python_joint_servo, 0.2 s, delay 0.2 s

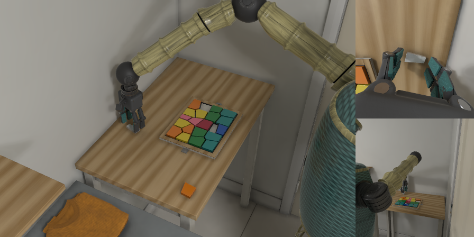R joints 114 6 40 74 -47 -57 -35, 875 18 40, 0 0 -100, 98 -20 0, 63. Torso joints 636. Base. Camera 28 978 1173, 41 -63 -66, -84 -55 -1
arm.servo_j([1.992, 0.103, 0.692, 1.296, -0.822, -1.001, -0.603])
arm.gripper.move(0.063)
torso.move(0.636)
base.move(0.000, 0.000, 0.000)

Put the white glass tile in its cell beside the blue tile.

arm.servo_j([1.974, 0.097, 0.683, 1.289, -0.824, -0.985, -0.601])
